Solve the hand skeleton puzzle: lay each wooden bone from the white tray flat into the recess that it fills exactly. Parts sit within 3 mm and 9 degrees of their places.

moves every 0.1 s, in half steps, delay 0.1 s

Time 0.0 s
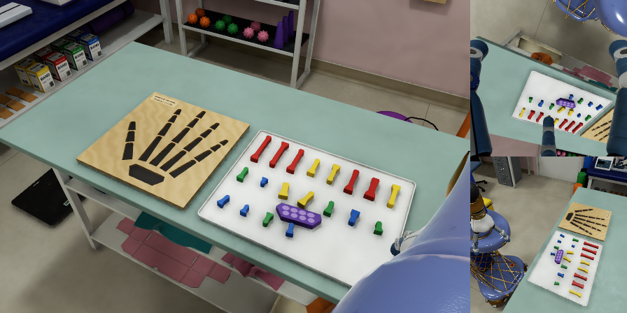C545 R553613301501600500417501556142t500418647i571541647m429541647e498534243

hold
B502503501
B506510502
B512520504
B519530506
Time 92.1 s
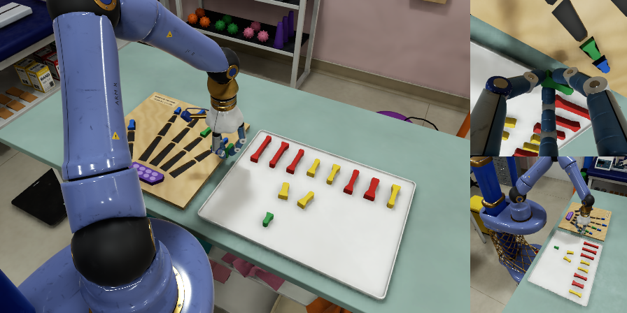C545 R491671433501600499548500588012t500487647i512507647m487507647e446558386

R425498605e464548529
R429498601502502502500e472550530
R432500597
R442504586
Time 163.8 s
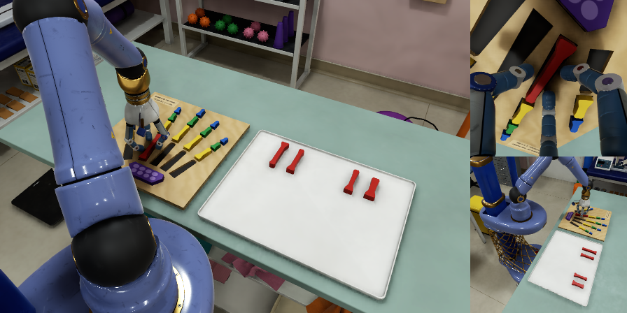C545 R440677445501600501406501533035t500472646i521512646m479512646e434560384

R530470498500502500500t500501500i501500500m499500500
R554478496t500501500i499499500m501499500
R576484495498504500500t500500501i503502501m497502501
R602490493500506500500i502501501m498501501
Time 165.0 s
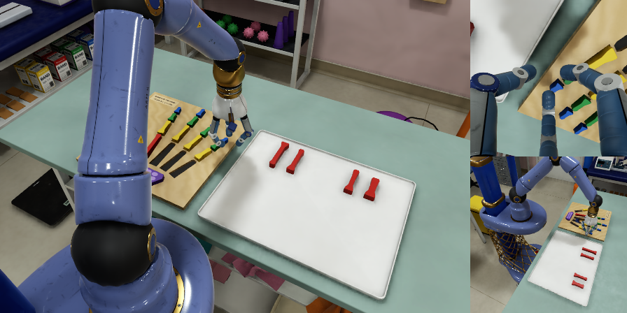C545 R499671440500600500410500543034t500474647i521512647m479512647e461558386

R616502492500508500500
R598508493
R580512495502504498500
R552520496502504498500
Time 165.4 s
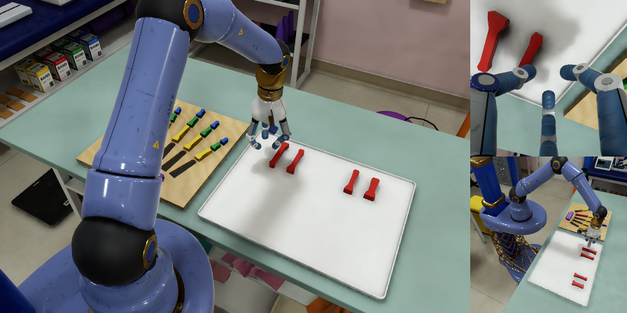C545 R521672439500600499411500546034t500475647i521512647m479512647e475563389

R530524498
R514516499
hold
hold
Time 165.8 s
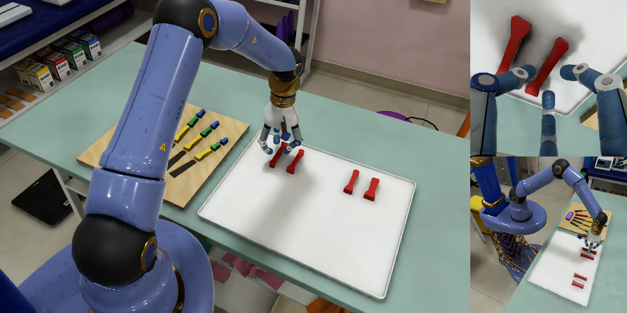C545 R527675438500600500412500548034t500475647i521512647m479512647e480567390

hold
R500508502e494508506
R500518500
R500522500
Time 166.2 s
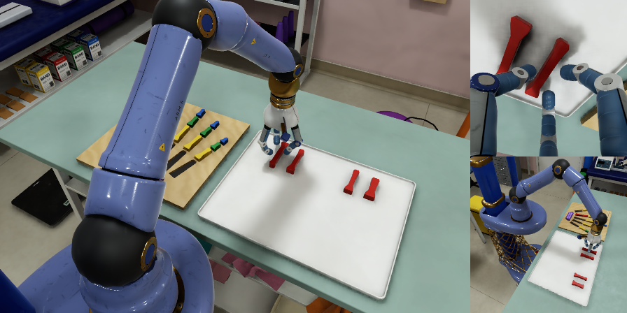C545 R527677438501600500412501548034t500475647i521512647m479512647e480567391

R500518500
R500512500
R500506500
R500502500
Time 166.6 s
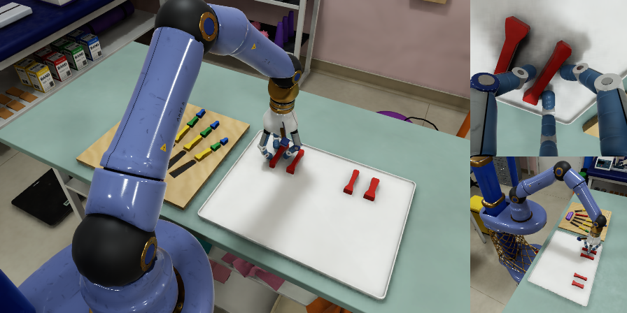C545 R527680438501600500412501548034t500475647i521512647m479512647e480569392

hold
R500500500
hold
Rt500503500i497499500m503498500
Rt500509500i493496500m505497500
Rt500511500i495497500
Rt500505500i495497500m505497500
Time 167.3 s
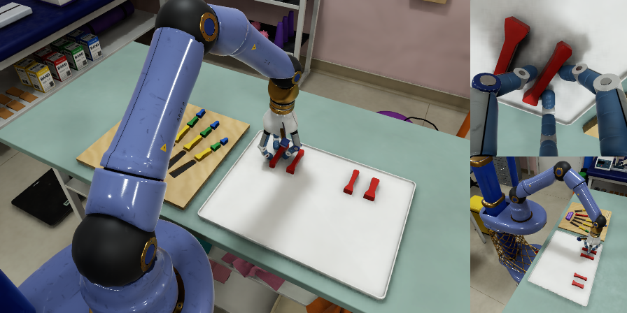C545 R527680438501600500412501548029t500478647i519511647m481511647e480570392

Ri499499500m505497500
Rt500504498i496497498m503497498
Rt500505498
Rt500506498i496497498m502498498
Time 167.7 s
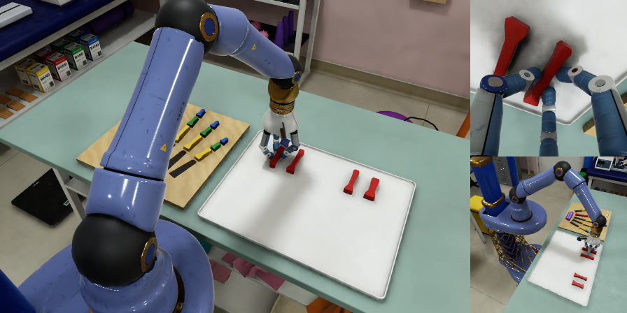C545 R527680438501600500412501548020t500482647i516510647m485509647e480570392

Ri498497499m501498499
Ri498496499
hold
R500496500
R500482500
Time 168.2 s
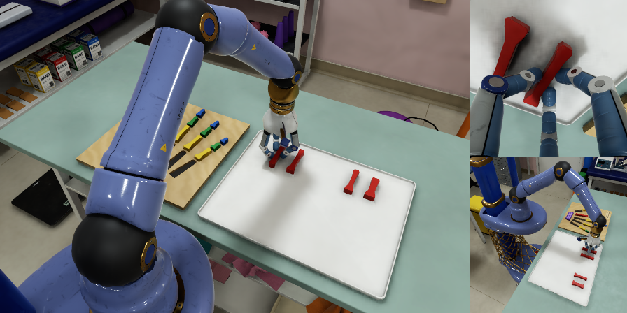C545 R527680438501600500412501548019t500483647i514510646m485509646e480570392

R498468500500502500500
R490466499500510500500
R480470499500522500500
R464476500500542500500
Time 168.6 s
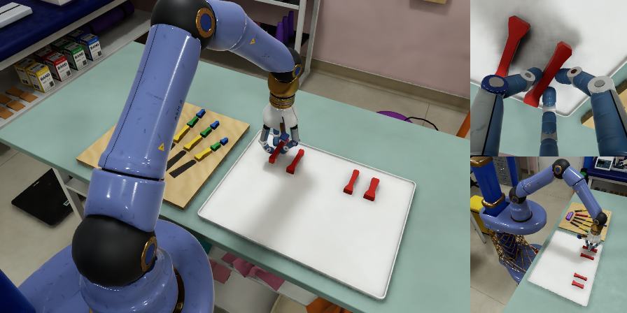C545 R527675438501600500414501550019t500483647i514509646m485509646e479567390

R448484500500562500500
R434490499498580500500e436486504
R422494499498592502500e426490505
R418496500500596502500e424492501
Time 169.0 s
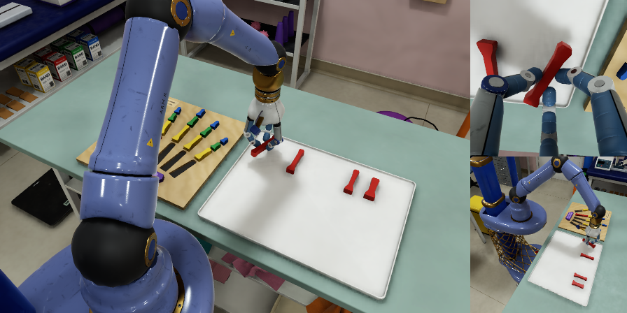C545 R518672438501600500436500576019t500483647i514509646m485509646e469563390

R416498500500600500500
R418498500500598500500
R418498500498598500500
R420498499498598502500e423506493
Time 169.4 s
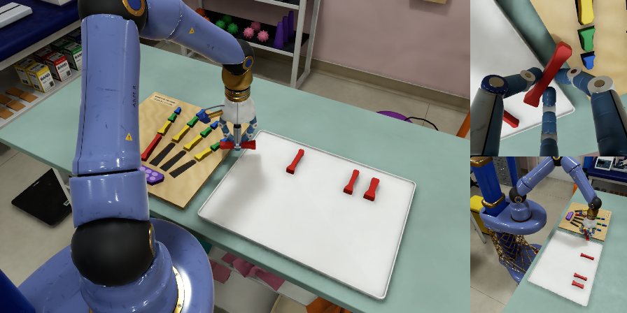C545 R501671438501600501502499600019t500483647i514509646m485509646e453561389

R420498499500598502500e421508491
R416498500500598500500
R416498500500598500500
R418500500500598500500
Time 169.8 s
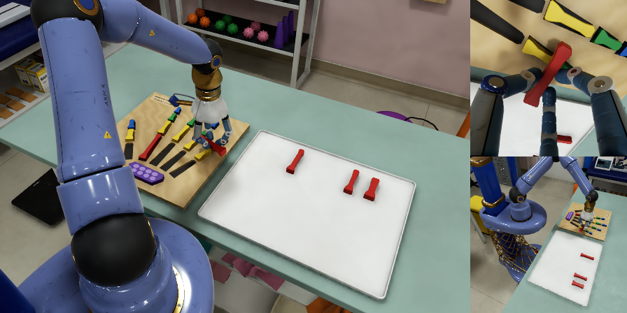C545 R481670438501600500573499568019t500483647i514509646m486509646e436562387

R418498500500600500500e426520479
R418498498500598502500e426524477
R422500499500592502500
R436504498500580500500
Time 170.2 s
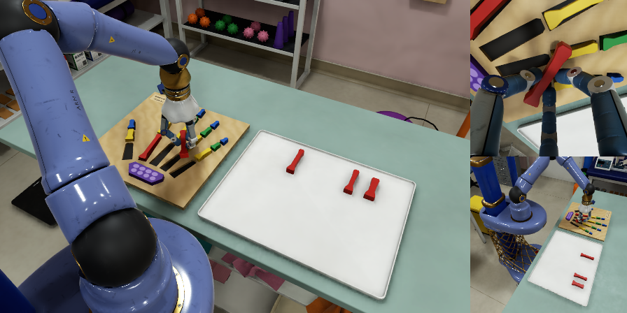C545 R463670438501600500600499502018t500483647i514509646m486509646e420566383

R450510499500562500500
R466518500500542500500
R478520500500526502500
R490514501500512502500
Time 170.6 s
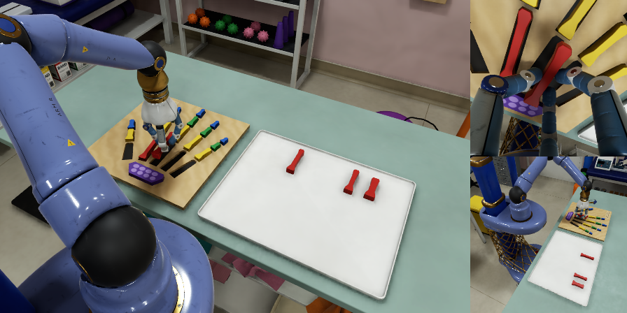C545 R452672438501600500590499456018t500483647i514509646m486509646e411570379

hold
hold
hold
R500508498500502500500
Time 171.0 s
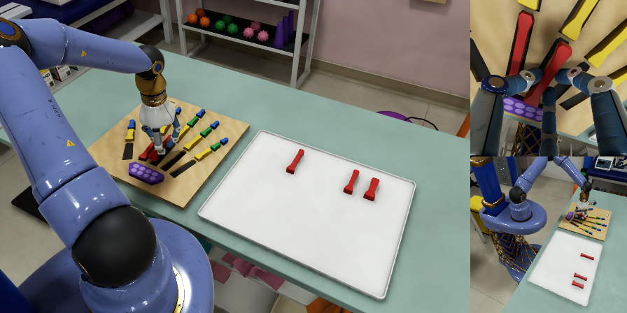C545 R451674439500600500587500451018t500483647i514509646m486509646e410571380

R498516498
R498518498
R500516500e492514505
R502512500e494512504
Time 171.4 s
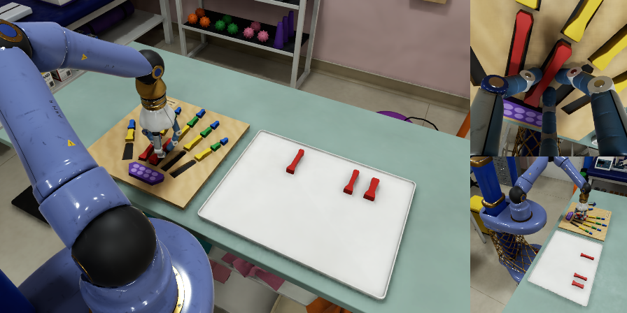C545 R450677438500600500587500451018t500483647i514509646m486509646e410573381

R500510500
hold
hold
Rt500504499i500497500m500498500
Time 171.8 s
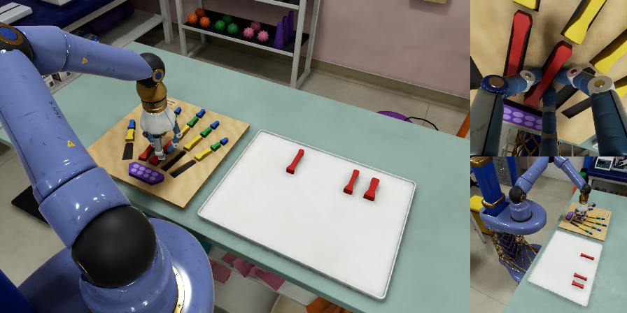C545 R450679438500600500587500451018t500483647i514509646m486510646e409574381

Rt500501500i500499500m500499500
Rt500499500i501500500m499500500
Rt500498500i501501500m499500500
Rt500497500i502501500m498501500
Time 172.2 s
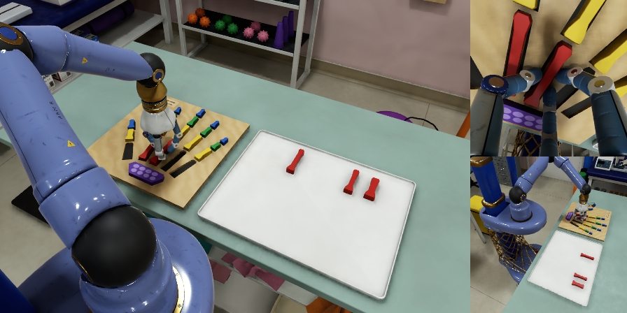C545 R450679438500600500587500451020t500482647i514510647m485510646e409574381

Rt500497500i503501500m497501500
Rt500493500i506502500m494503500
Rt500492500i508503500m494503500
Rt500492500i508503500m496501500
